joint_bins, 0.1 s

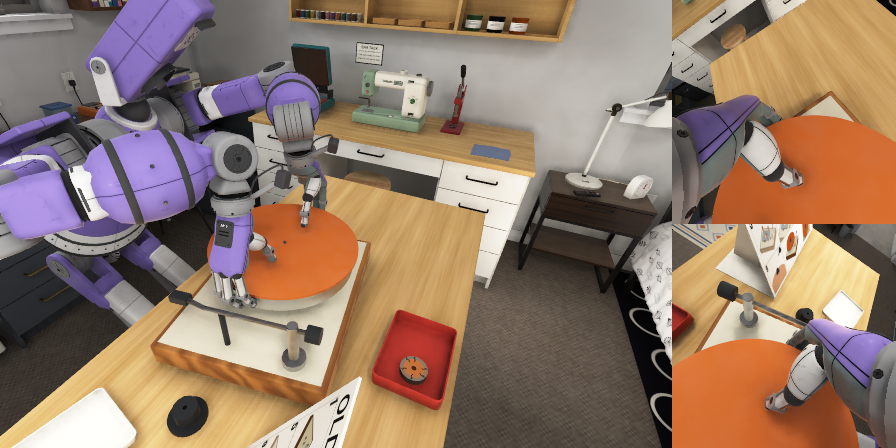R joints 145 54 -103 107 92 -100 151, 510 -243 994, 19 38 -90, -11 -91 -41, 72, tips 15 3 124, 21 90 126, 4 91 125, -13 90 122. L joints 140 9 -99 80 101 -98 156, 537 -30 992, 4 -42 -91, -6 -91 41, 71, tips 15 -3 125, 21 -89 125, 4 -90 125, -12 -90 122. Torso joints 354. Base. Camera 741 -649 1423, -19 80 -56, 97 25 3

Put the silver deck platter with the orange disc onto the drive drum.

128 128 128 129 128 128 129 151 128 128 128 128 128 128 128 128 128 127 129 128 128 129 128 129 128 128 129 150 128 128 128 128 128 128 128 128 128 128 128 128 128 128 128 128
